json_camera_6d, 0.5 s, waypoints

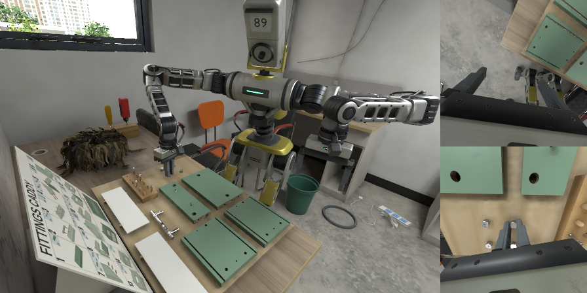R -212 109 911, -6 90 43, -54 33 -77, 13. L 289 94 640, -6 90 43, -83 -28 47, 110. Base. Camera 533, 6 -90 -43
{"right": {"position": [-0.212, 0.109, 0.911], "rotation": [0.839, 0.277, -0.469, -0.542, 0.334, -0.771], "gripper": 0.013}, "left": {"position": [0.289, 0.094, 0.640], "rotation": [-0.547, 0.330, -0.769, -0.835, -0.281, 0.473], "gripper": 0.110}, "base": [0.000, 0.000, 0.000]}

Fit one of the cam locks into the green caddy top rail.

{"right": {"position": [-0.180, 0.105, 0.833], "rotation": [0.839, 0.277, -0.469, -0.541, 0.332, -0.772], "gripper": 0.000}, "left": {"position": [0.289, 0.094, 0.640], "rotation": [-0.547, 0.330, -0.769, -0.835, -0.281, 0.473], "gripper": 0.110}, "base": [0.000, 0.000, 0.000]}
